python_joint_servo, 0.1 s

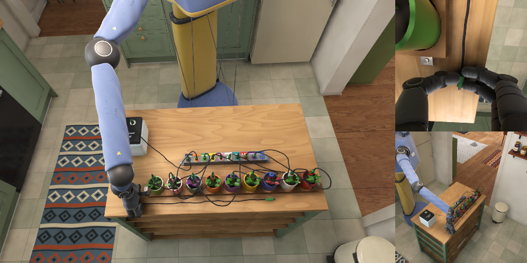R joints 76 56 -110 43 -62 16 112, 767 -850 883, 0 0 -100, 87 -49 0, 3, tips 0 -14 158, 15 10 159, -15 13 160. Torso joints 910. Base. Camera 1198 -736 2071, -45 23 -87, 52 85 -4
arm.servo_j([1.334, 0.970, -1.911, 0.744, -1.088, 0.285, 1.957])
arm.gripper.move(0.003)
arm.move_thumb(0.000, -0.014, 0.158)
arm.move_index(0.015, 0.010, 0.159)
arm.move_middle(-0.015, 0.013, 0.160)
torso.move(0.910)
base.move(0.000, 0.000, 0.000)

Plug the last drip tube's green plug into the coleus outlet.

arm.servo_j([1.371, 1.000, -1.900, 0.795, -1.123, 0.255, 1.960])
arm.gripper.move(0.000)
arm.move_thumb(0.000, 0.007, 0.143)
arm.move_index(0.015, -0.007, 0.149)
arm.move_middle(-0.015, -0.006, 0.148)
